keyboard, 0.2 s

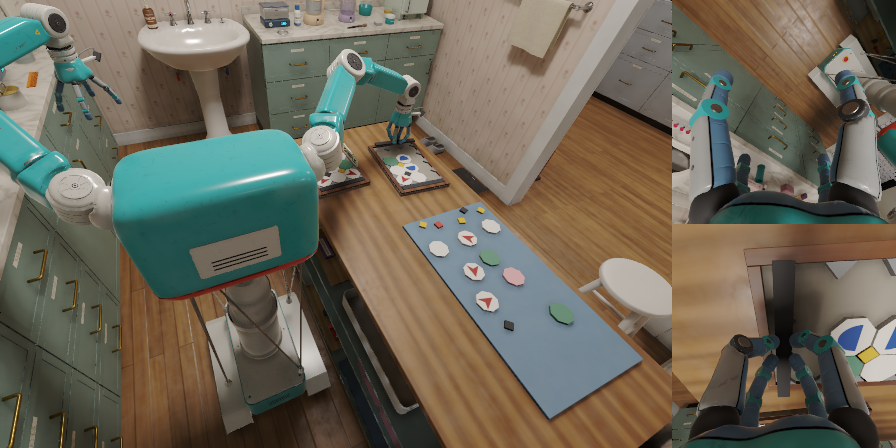R 293 713 1143, 0 100 -1, -48 -1 -88, 20, tips 0 -16 123, 18 0 124, 0 18 124, -18 0 124. L -694 494 892, 0 100 0, 91 0 41, 126, tips 0 73 123, 73 0 123, 0 -73 123, -73 0 123. Base. Camera 768, 4 74 68, 100 -6 0

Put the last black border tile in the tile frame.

R> a4 f4 w5 q2 x15
